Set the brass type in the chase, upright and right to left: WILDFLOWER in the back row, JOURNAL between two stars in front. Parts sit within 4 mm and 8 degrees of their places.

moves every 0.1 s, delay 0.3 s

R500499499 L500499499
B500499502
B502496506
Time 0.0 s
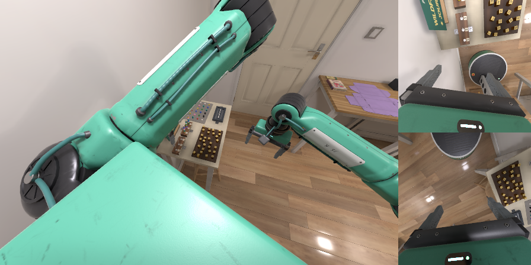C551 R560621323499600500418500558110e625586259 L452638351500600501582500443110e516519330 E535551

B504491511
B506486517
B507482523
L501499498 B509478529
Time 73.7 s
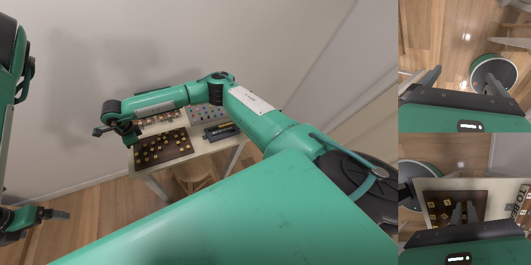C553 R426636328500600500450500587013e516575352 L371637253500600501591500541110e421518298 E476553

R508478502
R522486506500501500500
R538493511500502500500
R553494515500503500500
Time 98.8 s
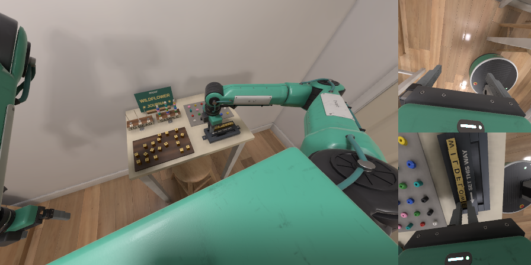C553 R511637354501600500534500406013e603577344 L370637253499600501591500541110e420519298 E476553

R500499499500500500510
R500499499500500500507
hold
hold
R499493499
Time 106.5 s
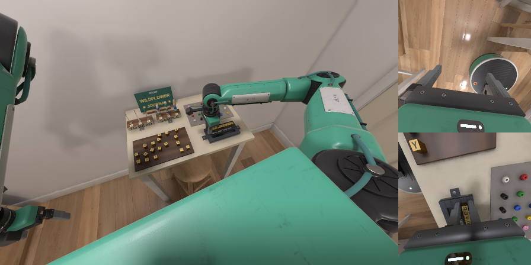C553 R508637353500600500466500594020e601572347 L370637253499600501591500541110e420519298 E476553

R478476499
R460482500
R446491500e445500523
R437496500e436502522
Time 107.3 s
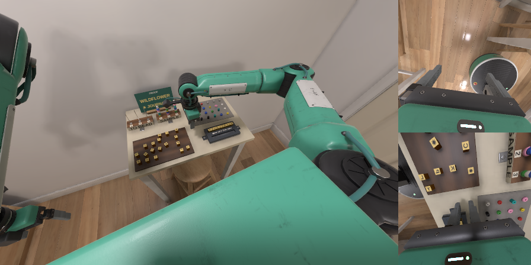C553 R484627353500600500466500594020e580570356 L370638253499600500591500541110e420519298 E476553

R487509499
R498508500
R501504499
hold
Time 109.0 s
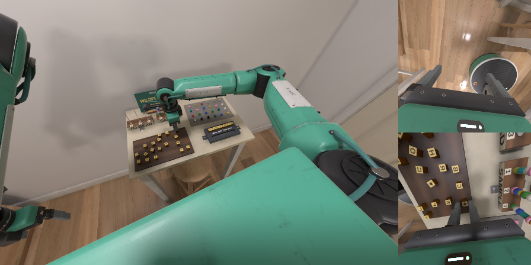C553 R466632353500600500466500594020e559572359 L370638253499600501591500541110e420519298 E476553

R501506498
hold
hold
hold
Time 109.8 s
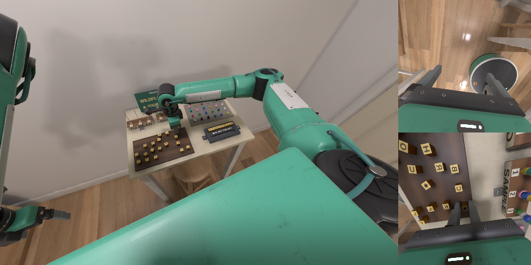C553 R467637353500600500465500594016e559575359 L370638253499600501591500541110e420519298 E476553

R500496499
R500490499
R500483499
R501478499
R507479500
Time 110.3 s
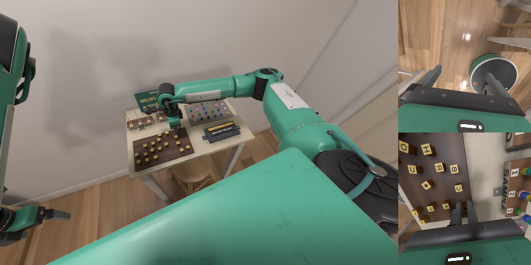C553 R466637353500600500465500594013e559575359 L370638253499600501591500541110e420519298 E476553

R519485500
R535492499
R548495499
R555496499
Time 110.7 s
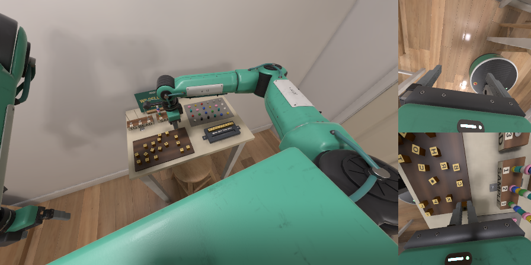C553 R470628353500600500465500594013e563571359 L371638253500600501591500541110e420519298 E476553

R558497499
R558498499
R557499499
R557499499e553491474
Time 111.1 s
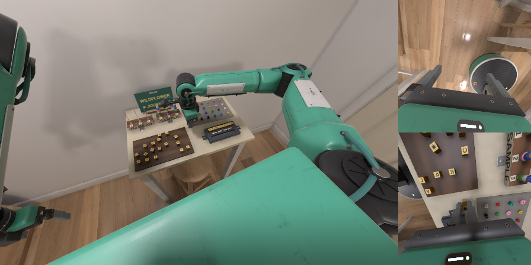C553 R488627353500600501465499594013e578570356 L370638253500600501591500541110e420519298 E476553

R557499499
R557499499
R556501498
R551502499
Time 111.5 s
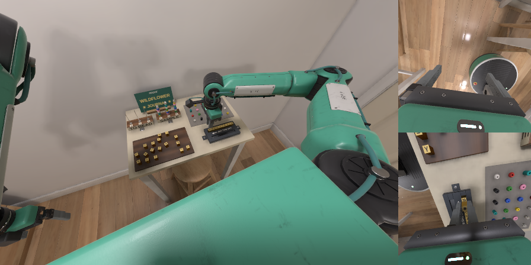C553 R512627354500600501465499594013e602567347 L370637253499600501591500541110e420519298 E476553

R541502499
R526503499500501499500
R511506499
R502506499
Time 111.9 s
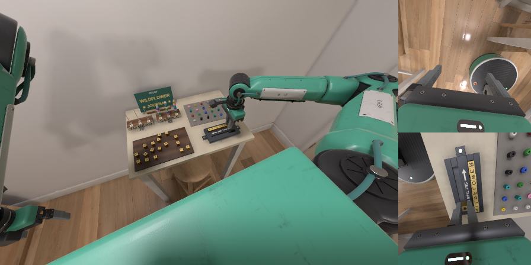C553 R534628354500600501465499594013e622565331 L370637253499600501591500541110e420519298 E476553

hold
hold
hold
hold
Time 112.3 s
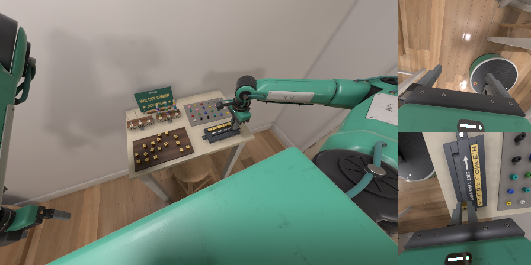C553 R539630354501600501466500594013e627564326 L370637253499600501591500541110e420519298 E476553

hold
R499499499
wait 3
R499504499
R499510499500499500500
R500512499
R500510499
R500508499
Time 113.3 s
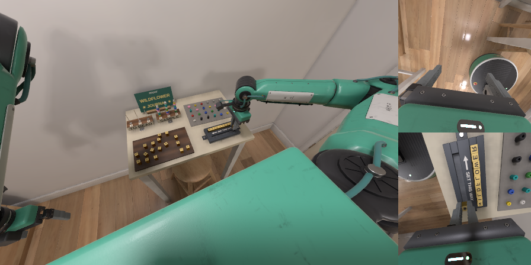C553 R539631354501600501466500594013e627564326 L370637253499600501591500541110e420519298 E476553

R501507499
R502505500
R502502500
hold
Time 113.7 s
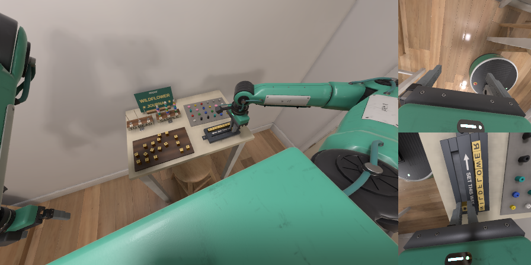C553 R539636354501600500465500594013e626566327 L370637253499600501591500541110e420519298 E476553

hold
hold
R500499499500500500510
R500499499500500500507
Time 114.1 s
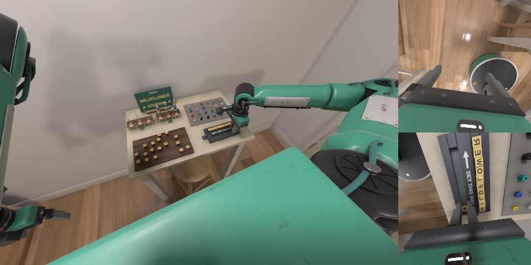C553 R540637354501600500465500594013e627566326 L370637253499600501591500541110e420519298 E476553

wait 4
R499493499
R499483499
R492479497500503500500
R480483493500507500500
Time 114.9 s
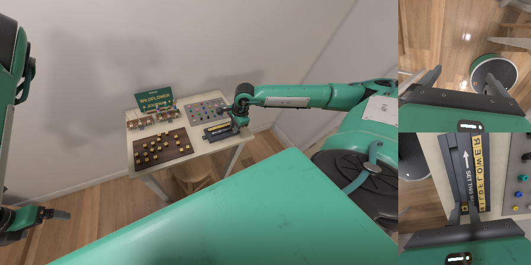C553 R540637354501600500465500594020e627566326 L370637253499600501591500541110e420519298 E476553

R464488488500512500500e474501527
R450489484500517500500
R442490482501519500500
R439493481501520500500
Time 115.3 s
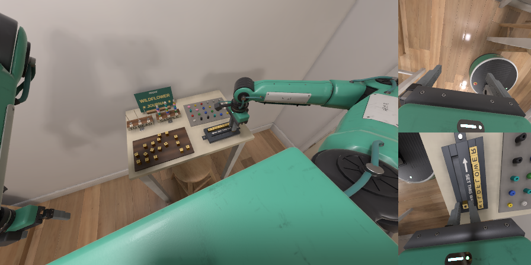C553 R536631353500600500469500595020e625565329 L370637253499600501591500541110e420519298 E476553

R441496481500520500500
R440498480500521501500e438508532
R440499481501521501500e436508527
R440499481501521501500e434509522
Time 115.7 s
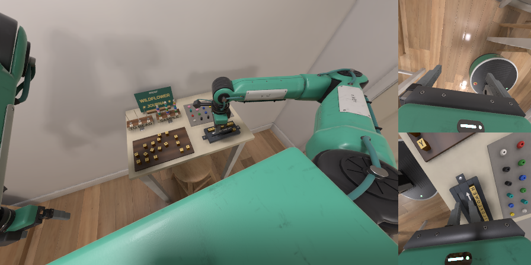C553 R514627346501600501495499600020e606568344 L370637253499600501591500541110e420519298 E476553

R439499480500521500500e432509518
R440500481500521500500e433508513
R440499481500521501500e434506508
R441499481501520501500
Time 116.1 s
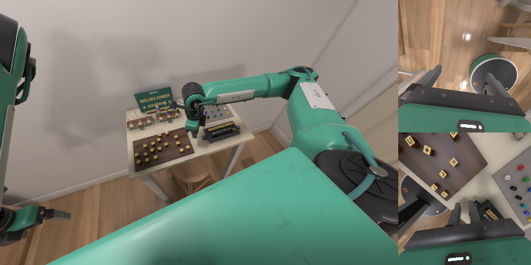C553 R486627338501600500528499596020e573573357 L370638253499600501591500541110e420519298 E476553

R441499481501520501500
R440500481500521501500
R441502482500520501500
R441503482501520501500
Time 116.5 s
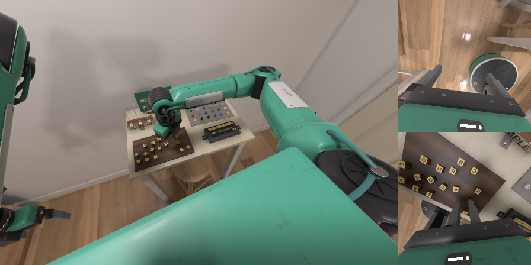C553 R464627331501600500552499586020e552574359 L370637253499600501591500541110e420518298 E476553

R446503483501519500500
R457502486500515500500
R473504491500510501500
R489507497
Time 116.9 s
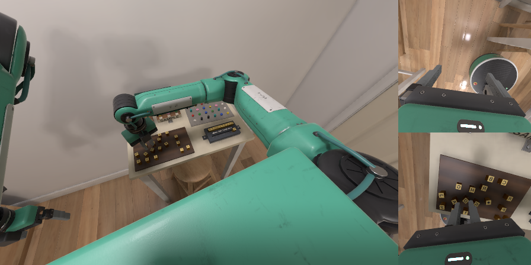C553 R439628323501600500574500567020e526576355 L371637253499600501591500541110e421518298 E476553

R499508500
hold
hold
hold
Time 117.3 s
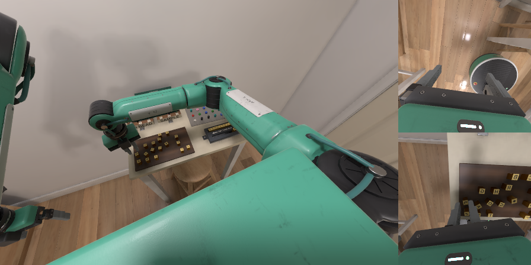C553 R426630319501600500584499554020e513578350 L371637253500600501591500541110e421518298 E476553

hold
hold
R502499500
hold
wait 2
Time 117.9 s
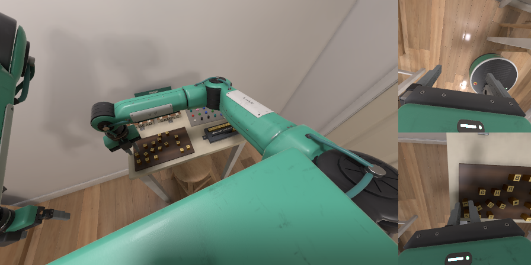C553 R426631319500600500584500554020e514579350 L371637253500600501591500541110e421518298 E476553

R502504499
R502508499
R502511499
R501511500
R501509500
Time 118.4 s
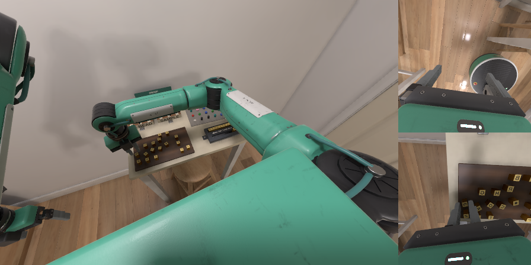C553 R427633319500600500584500554020e514580350 L371637253500600501591500541110e421518298 E476553

R501506500
hold
hold
hold
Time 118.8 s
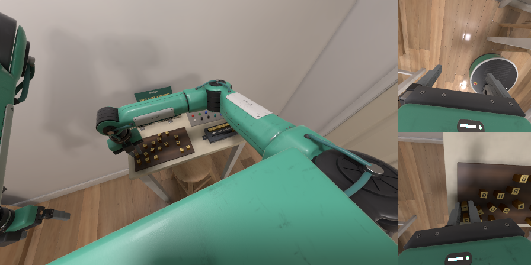C553 R427637319500600500584500554020e514582350 L371637253500600501591500541110e421518298 E476553

R501499499500500500480
hold
hold
hold
R501496500
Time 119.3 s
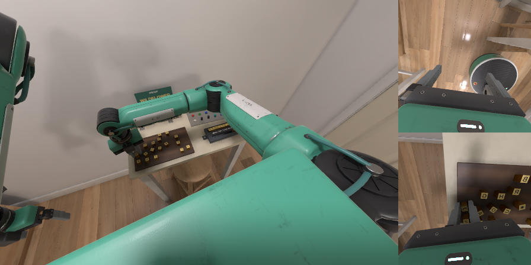C553 R427637319500600500584500554013e514582350 L371637253500600501591500541110e421518298 E476553

R501490500
R501483500
R501477499
R507479501500498500500
R519487505500493500500
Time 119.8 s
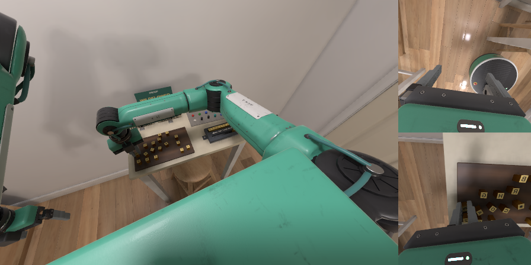C553 R427636319500600500584500554013e514581350 L371637253500600501591500541110e421518298 E476553

R536493510500488500500
R550495514500483500500
R557495516500481500500
R559496517500480499500
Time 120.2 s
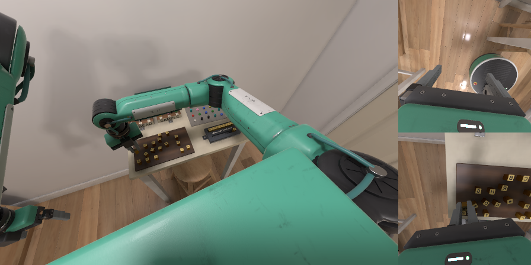C553 R430628320500600500582500558013e517577352 L371637253500600501591500541110e421518298 E476553

R559498516499479499500
R559499517499479499500
R559499517500480499500
R559499517500479499500
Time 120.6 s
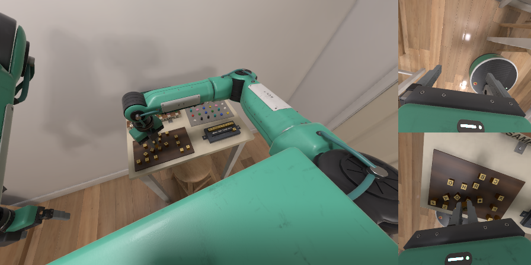C553 R451626327500600501564500577013e538575358 L371637253500600501591500541110e420518298 E476553

R558499516500479500500
R557499516499480500500
R558499516500480499500
R558499516500480499500e561488479
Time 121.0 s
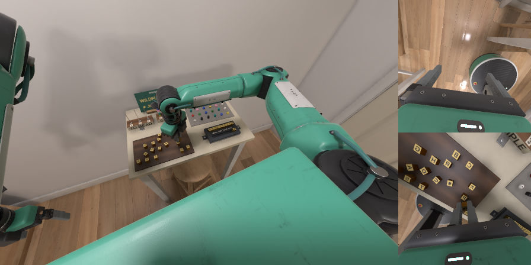C553 R476626334500600501538499592013e565573358 L370637253500600501591500541110e420518298 E476553

R558499516500479499500
R558499516500479499500
R558500516500479499500
R557501516500480500500
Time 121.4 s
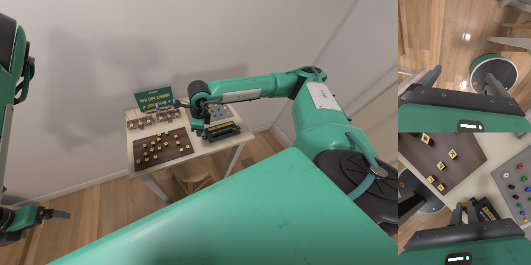C553 R499626341500600500510500599013e592570351 L370637253500600501591500541110e420518298 E476553

R551502515500482500500
R541501512500485499500
R526502507500490499500
R511505503
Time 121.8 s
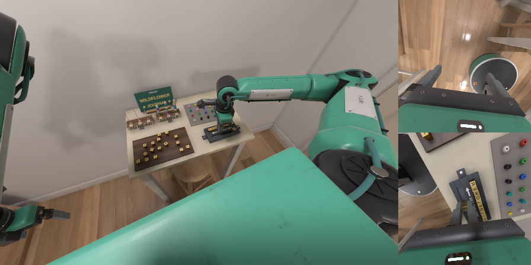C553 R523627349500600500481500598013e615566337 L370637253499600501591500541110e420518298 E476553

R502506500
R499503499
hold
hold
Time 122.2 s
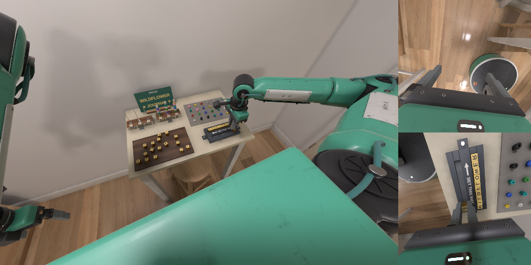C553 R536628353500600500466500594013e625564328 L370637253499600501591500541110e420518298 E476553

hold
hold
R498499499
R498499498
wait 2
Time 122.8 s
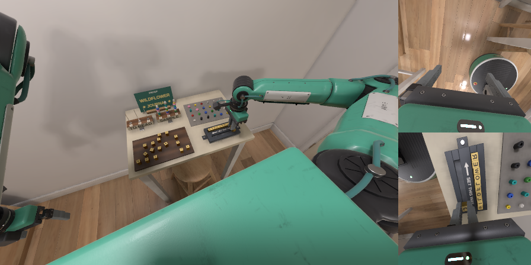C553 R536629353500600500466500594013e625565329 L370637253499600501591500541110e420518298 E476553

hold
R499505499500499500500
R499511499
R500513499
R500510500e498501502
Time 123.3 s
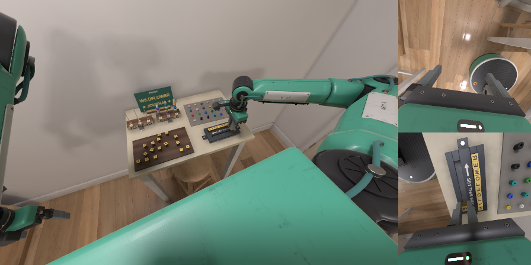C553 R535629353500600500466500594013e625565329 L370637253499600501591500541110e420518298 E476553

R500508500e498500502
R501507500e499500501
R503505500
R503502500
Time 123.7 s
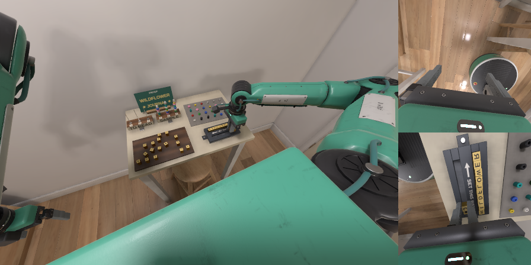C553 R535635353500600500465500594013e624566329 L370637253499600501591500541110e420519298 E476553

hold
hold
hold
R500499499500500500510
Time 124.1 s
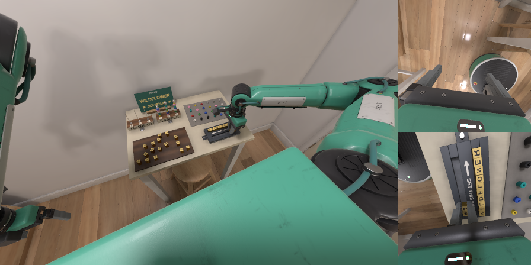C553 R536638353500600500465500594013e625566329 L370638253499600501591500541110e420519298 E476553

R500499499500500500507
hold
hold
R499493498
R499483498
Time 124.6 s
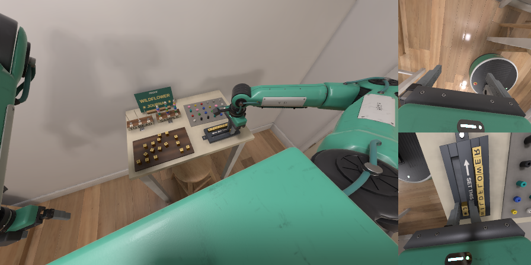C553 R537638353500600500465500594020e625566329 L370638253499600501591500541110e420519298 E476553

R492479497500494500500
R479482493500483500500
R462486488500470500500
R448487483500459500500e457504537
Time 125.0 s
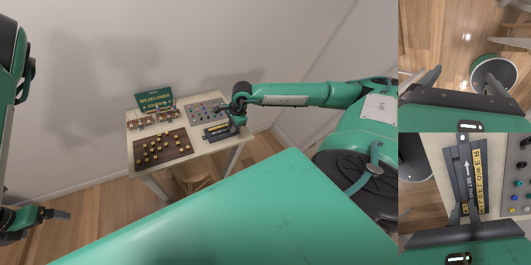C553 R535633353500600500463500593020e624565329 L370638253499600501591500541110e420519298 E476553

R440490480500452500500e447503541
R438494479500450499500e439502541
R438498480500450500500
R437499480500449500500
